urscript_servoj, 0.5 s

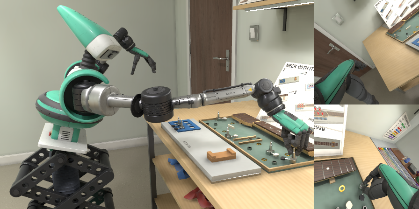R joints 107 51 -81 47 55 -70 51, 704 -563 46, 1 0 -100, 61 -79 1, 0, tips 15 36 124, 16 55 126, 6 44 70, -9 40 62, -21 40 56. L joints 111 75 -46 136 93 -104 58, 403 230 224, 0 0 -100, -100 0 0, 96, tips 15 12 123, 21 -106 124, 4 -106 125, -13 -107 122, -28 -104 102. Torso joints 114. Base. Camera 88 -1277 432, 24 94 -25, 97 -26 -5
servoj([1.8616, 0.8953, -1.4054, 0.8159, 0.9660, -1.2265, 0.8961]) # right
rq_move(255) # right
set_thumb([0.015, 0.036, 0.124]) # right
set_index([0.016, 0.055, 0.126]) # right
set_middle([0.006, 0.044, 0.070]) # right
set_ring([-0.009, 0.040, 0.062]) # right
set_little([-0.021, 0.040, 0.056]) # right
servoj([1.9438, 1.3138, -0.7970, 2.3739, 1.6146, -1.8150, 1.0093]) # left
rq_move(0) # left
set_thumb([0.015, 0.012, 0.123]) # left
set_index([0.021, -0.106, 0.124]) # left
set_middle([0.004, -0.106, 0.125]) # left
set_ring([-0.013, -0.107, 0.122]) # left
set_little([-0.028, -0.104, 0.102]) # left
set_torso([0.114])
set_base([0.000, 0.000, 0.0000])

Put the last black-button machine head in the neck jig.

servoj([1.9853, 0.9627, -1.4340, 1.0140, 0.9956, -1.3855, 0.8905]) # right
set_thumb([0.016, 0.045, 0.122]) # right
set_index([0.018, 0.045, 0.123]) # right
set_middle([0.006, 0.044, 0.065]) # right
set_ring([-0.010, 0.040, 0.058]) # right
set_little([-0.021, 0.041, 0.053]) # right
servoj([1.9403, 1.3141, -0.7999, 2.3754, 1.6113, -1.8119, 1.0099]) # left
set_torso([0.115])
set_base([0.000, 0.000, 0.0001])
